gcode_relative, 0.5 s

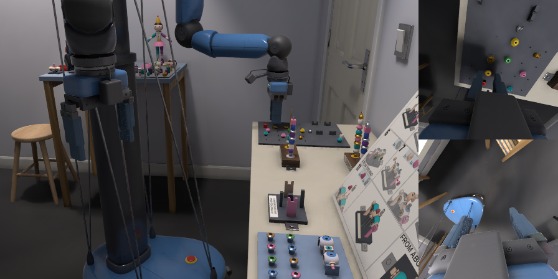R 373 -410 167, 0 0 -100, 0 -100 0, 94. L 364 254 41, 1 0 -100, 58 -82 0, 26. Base. Camera 887 -777 403, -57 74 -36, 80 61 -1

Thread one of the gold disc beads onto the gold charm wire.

T2 G91 G1 X0.4 Y-0.8 Z-21.5 A-0.2 B0.4 C0.0 S26.1
